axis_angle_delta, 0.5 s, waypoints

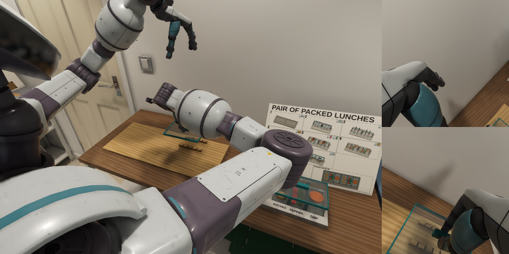R 665 203 154, 5 1 -100, 98 17 5, 1, tips 21 43 154, 24 71 156, 9 56 78. L 720 240 488, 0 0 -100, -100 0 0, 119, tips 22 14 152, 30 -130 154, 6 -130 154. Base. Camera 88 -388 716, 59 57 -57, 66 -75 -6

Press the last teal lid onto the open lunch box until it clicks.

right position: 0.0 -20.7 -0.1; rotation: -0.58 0.80 -0.15 0.6; gripper: 0.1; thumb: 0.1 1.6 -0.5; index: 0.3 -1.5 -0.6; middle: 0.0 0.0 0.0
left position: 0.0 0.0 0.0; rotation: 0.68 0.73 0.09 0.1
base: 0.0 0.0 0.0
